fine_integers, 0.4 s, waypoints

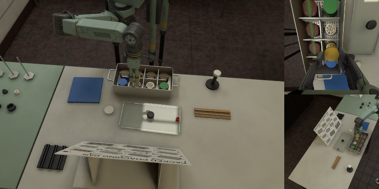R 549 220 118, 1 0 -100, 96 28 1, 45. Base. Camera 1162 516 933, -53 -22 -82, -39 92 0
54934,22043,11760,18878,25050,46,4475,0,0,0

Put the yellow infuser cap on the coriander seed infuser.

54847,22106,11427,18852,25137,58,4294,-6,7,1
